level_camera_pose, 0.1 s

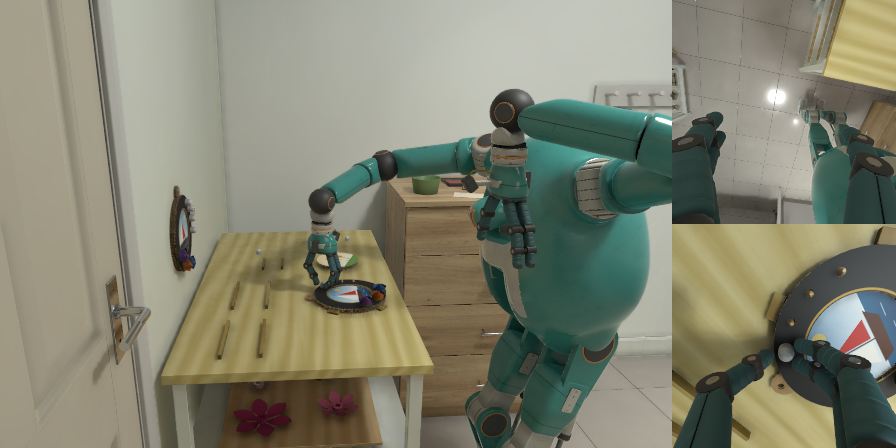R -39 586 1413, 0 100 0, 87 0 -49, 20, tips 0 -20 145, 12 19 146, -12 16 146. L 294 305 901, 1 100 0, -21 0 98, 126, tips 0 75 145, 12 -74 147, -12 -74 147. Base. Camera 619, 0 28 96, 100 0 0
R490647603500600500587500451020t500500500i500500500m500500500 L574576475501600500479500598126t500500500i500500500m500500500 B500500500

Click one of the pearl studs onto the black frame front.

R490644603500600500587500451025t500499500i500502501m500504501
